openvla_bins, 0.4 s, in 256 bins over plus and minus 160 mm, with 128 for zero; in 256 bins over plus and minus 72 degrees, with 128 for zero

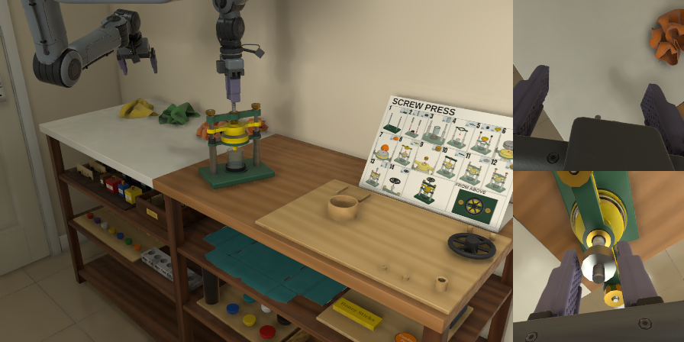R -73 -234 1475, 2 92 40, 34 37 -87, 37. L -408 -357 1650, -1 53 85, 100 -7 5, 94. Base. Camera 648, -2 -92 -40

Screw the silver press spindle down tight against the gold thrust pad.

128 128 128 126 52 94 100 128 128 128 128 128 128 255 128 128 128
